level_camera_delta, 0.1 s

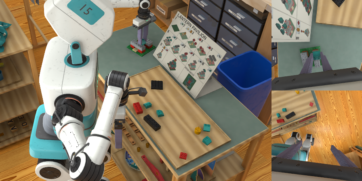R -33 1083 876, 0 100 0, 2 0 -100, 128. L 77 1307 1731, 0 100 -1, -70 -1 -72, 30. Base. Camera 2146, 2 70 71, 100 -3 0

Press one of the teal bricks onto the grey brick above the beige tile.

R500500500 L498511511501499500470 B500500500
